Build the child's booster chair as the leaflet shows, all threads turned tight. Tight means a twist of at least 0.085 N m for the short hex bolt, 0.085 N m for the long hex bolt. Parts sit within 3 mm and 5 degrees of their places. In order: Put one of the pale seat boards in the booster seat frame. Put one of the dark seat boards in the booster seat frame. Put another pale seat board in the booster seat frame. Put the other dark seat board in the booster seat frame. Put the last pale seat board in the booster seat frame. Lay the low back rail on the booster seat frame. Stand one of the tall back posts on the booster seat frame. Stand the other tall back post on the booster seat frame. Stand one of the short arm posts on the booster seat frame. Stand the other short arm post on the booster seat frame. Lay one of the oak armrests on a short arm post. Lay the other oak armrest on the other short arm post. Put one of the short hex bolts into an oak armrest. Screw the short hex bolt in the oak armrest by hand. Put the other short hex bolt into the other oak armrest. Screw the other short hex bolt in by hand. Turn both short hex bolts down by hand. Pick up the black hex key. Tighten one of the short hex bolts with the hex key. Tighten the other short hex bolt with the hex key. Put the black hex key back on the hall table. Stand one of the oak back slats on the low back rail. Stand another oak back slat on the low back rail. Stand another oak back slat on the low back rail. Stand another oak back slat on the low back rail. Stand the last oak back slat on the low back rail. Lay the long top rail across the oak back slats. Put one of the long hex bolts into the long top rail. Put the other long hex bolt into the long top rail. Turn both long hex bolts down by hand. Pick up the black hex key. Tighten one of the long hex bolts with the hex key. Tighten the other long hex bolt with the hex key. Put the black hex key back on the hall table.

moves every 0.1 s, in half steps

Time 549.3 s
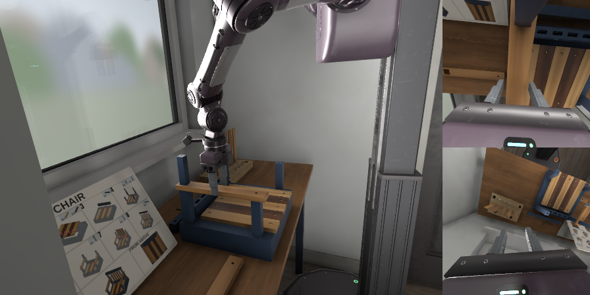C517 R507500552500600500496500400040e578418571 L492590427502600500542499591053e514474373

L501456489500490500500
L501464479500480500500
L500482467500472500500
L498494461500466500500
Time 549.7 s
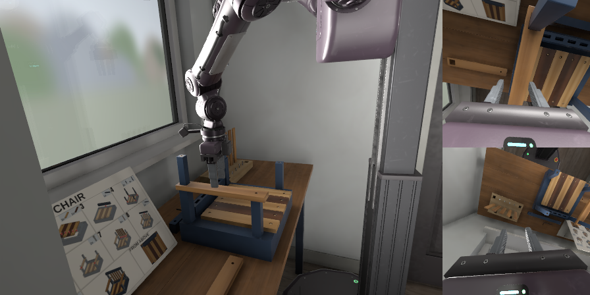C517 R507500552500600500496500400040e578418571 L492583423501600501529499596053e517471367

L498500459500464500500
L498502459500464500500
L498502459500466500500
L498500461500466500500
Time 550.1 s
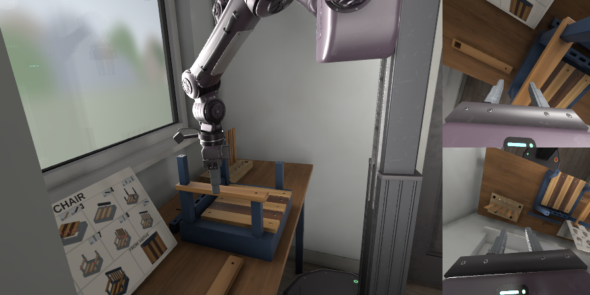C517 R507500551500600500496500400040e578418571 L491583415501600501505499600053e521471361

L498500461500464500500
L498502459498464500500
L498502459498466500500e511492487
L496500460500466500500
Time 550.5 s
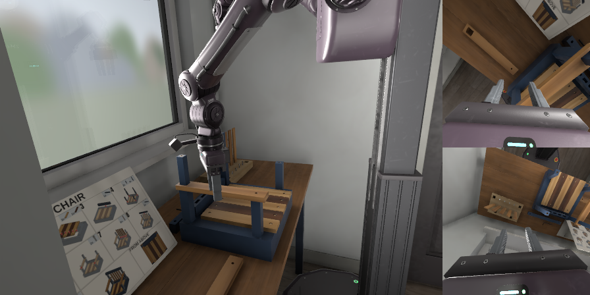C517 R507500551500600500496500400040e578418571 L490584405501600501475499597053e525470356

L496500460500464500500
L498502461500464500500
L498502461500464500500
L498504459498466500500
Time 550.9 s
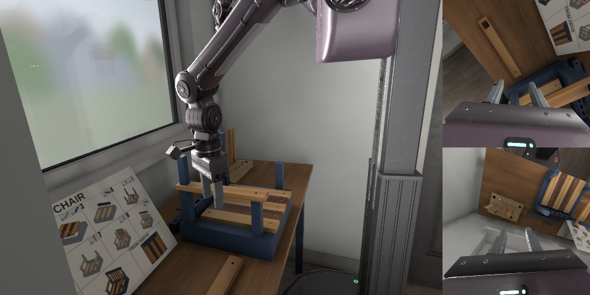C517 R507500551500600500496500400040e578418571 L489584396501600501449499586053e529469352

L498508459498466500500
L498512461500464502500
L498516461500464502500
L498524461500466500500
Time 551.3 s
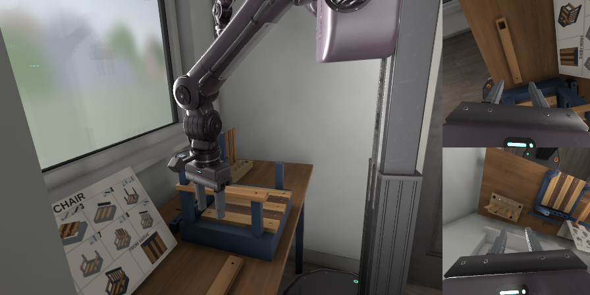C517 R507500551500600500496500400040e578418571 L487587387500600501427499569053e533470350

L498536461500466500500
L499552463498466500500
L500572467498470500500
L500588475500478500500
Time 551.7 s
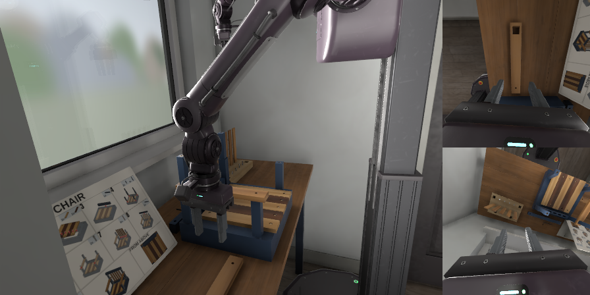C517 R507500551500600500496500400040e578418571 L487600378500600501412500548053e531475352

L501596487500488500500e469554547
L501596498e471560555
L500594502e480568559
L502580501e486564557
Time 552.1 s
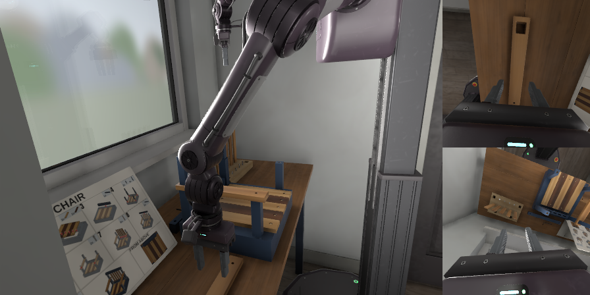C517 R506500551500600500496500400040e578418571 L486619377501600501410500543053e526489363

L502556501
L502532501
L504512501
hold
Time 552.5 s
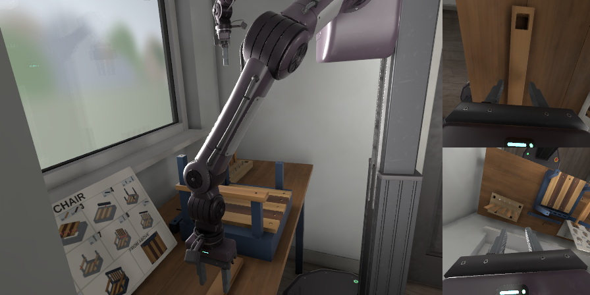C517 R507500551500600500496500400040e578418571 L486631377500600501410500543053e525496370

hold
hold
hold
hold
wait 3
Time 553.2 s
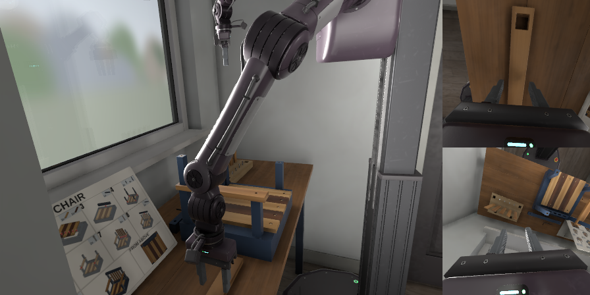C517 R507500551500600500496500400040e578418571 L486630377500600501410500543053e525496369

L500510500
L500524500499498502500
L500530502
L500528500
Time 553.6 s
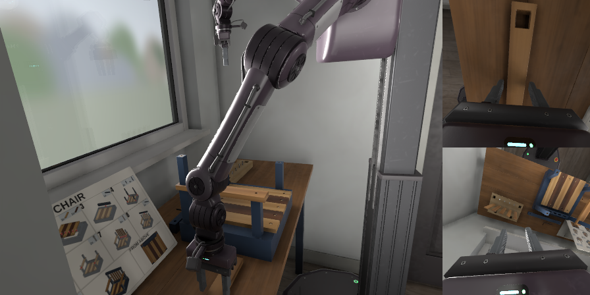C517 R507500551500600500496500400040e578418571 L486635377500600500410500543053e525500373

L502524500
L502520501
L502510501
L502502501
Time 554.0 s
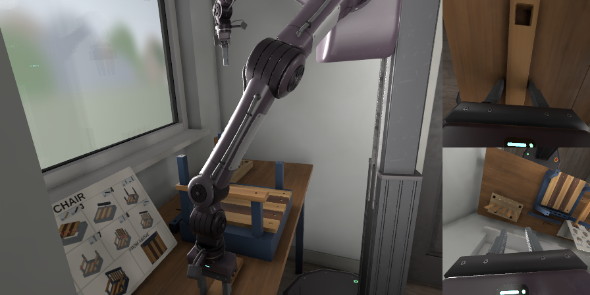C517 R507500551500600500496500400040e578418571 L486640377500600500410499543053e526505378

hold
hold
L502496500500500500460
L502496500500500500460
L502496500500500500460
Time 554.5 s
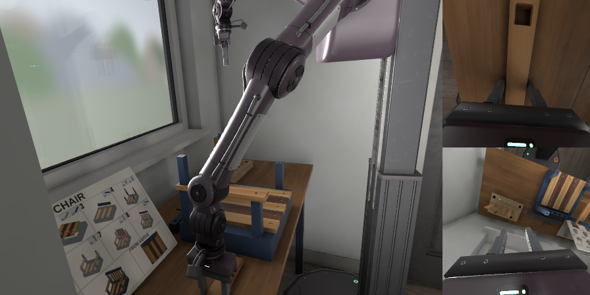C517 R507500551500600500496500400040e578418571 L486640377500600500410500543049e526505379

L502498500500500500460
L502498500500500500490
L502498501500500500490
L504494501500500500490
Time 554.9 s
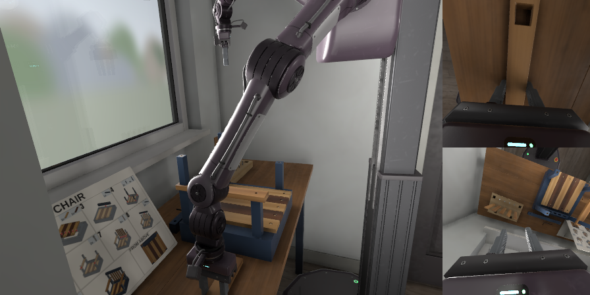C517 R507500551500600500496500400040e578418571 L486640377500600500410500543041e526505379

L504480501
L502462500
L502446501
L502432501
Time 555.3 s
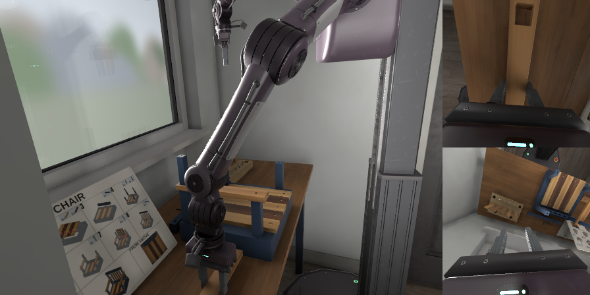C517 R506500551500600500496500400040e578418571 L486631377500600500410499543041e525498371

L502414501
L502400501
L502396501
L502394501e517434454
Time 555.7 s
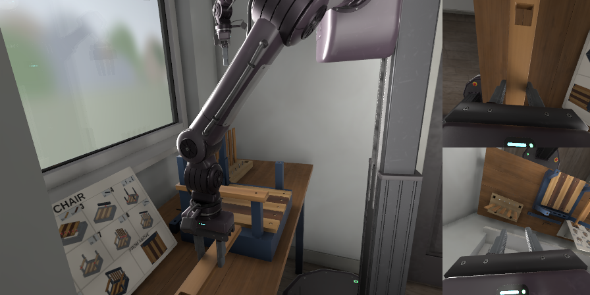C517 R507500551500600500496500400040e578418571 L486610377499600500410499543041e528483358

L502394501e521438460
L502394501
L503394503
L505396511500502500500
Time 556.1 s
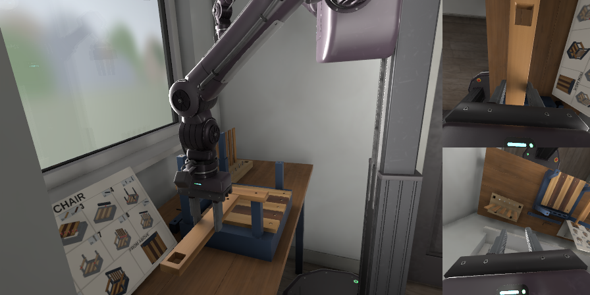C517 R507500551500600500496500400040e578418571 L486586377499600500410499543041e535470348

L510400524500508500500
L514406540500516498500
L520420561500522498500
L524438578500528500500
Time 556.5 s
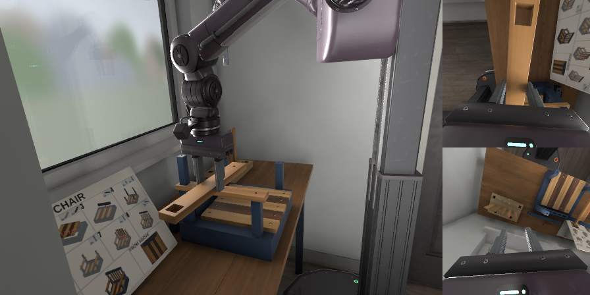C517 R507500551500600500496500400040e578418571 L489567387500600500416500555041e540465344

L527458590500534500500
L531474595500536500500e457500527
L532484599500536500500e449498534
L533490597500536500500
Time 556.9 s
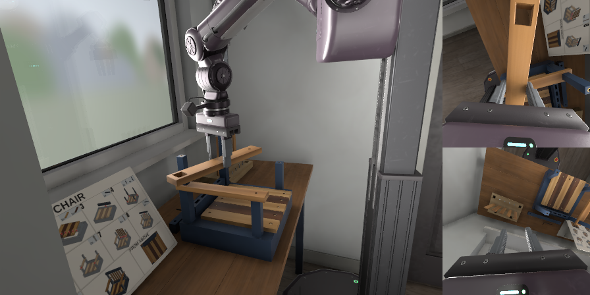C517 R507500551500600500496500400040e578418571 L496562408499600500435500576041e533464349

L533492597500536500500
L533490597502534500500
L533490597502536500500
L531490597500536500500
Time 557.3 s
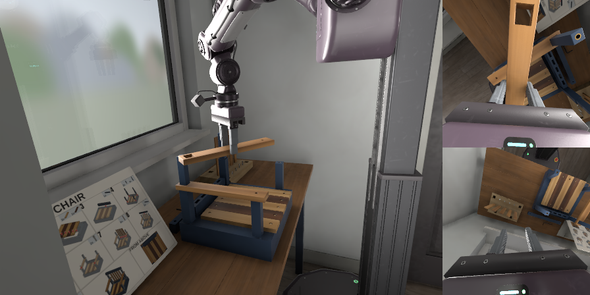C517 R507500551500600500496500400040e578418571 L503561429500600500458499591041e521466360

L531490597500536500500e439498584
L533492597500536500500e441482591
L533490597500536500500e448484596
L532490595502536500500e458482602
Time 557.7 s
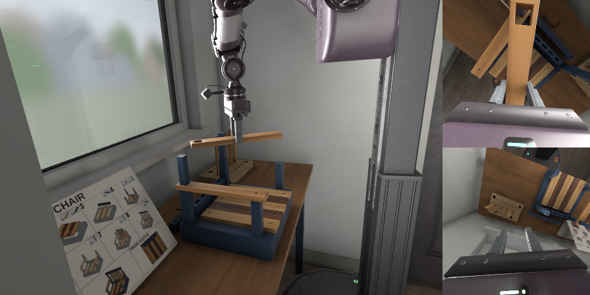C517 R507500552500600500496500400040e578418571 L509559449500600500481500598041e509465380

L530490593502536500500e467484603
L530490593500536500500e474494602
L532490595500534500500e482484606
L532490595502534500500e491474610
